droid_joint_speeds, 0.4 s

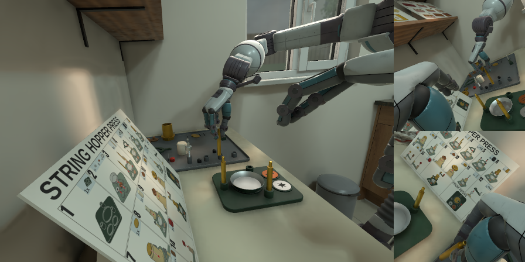R joints 110 59 -109 117 58 -43 41, 657 -185 132, 0 0 -100, 86 51 0, 1, tips 22 41 153, 25 70 155, 9 55 79. L joints -21 110 16 133 44 2 40, 536 192 234, 26 -36 -90, -51 73 -45, 119, tips 21 14 152, 30 -130 154, 6 -130 154. Torso joints 519. Base. Camera 742 435 344, -1 -95 -30, -100 4 -7

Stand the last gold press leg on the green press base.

[-0.04, -0.08, 0.04, 0.30, -0.14, -0.11, 0.13, 1.00, 0.000, 0.000, 0.000, 0.000, 0.000, 0.000, 0.000, 0.000, 0.000, -0.03, 0.00, 0.02, -0.01, 0.00, 0.00, 0.00, 0.00, 0.000, 0.000, 0.000, 0.000, 0.000, 0.000, 0.000, 0.000, 0.000, 0.002, 0.000, 0.000, 0.000]
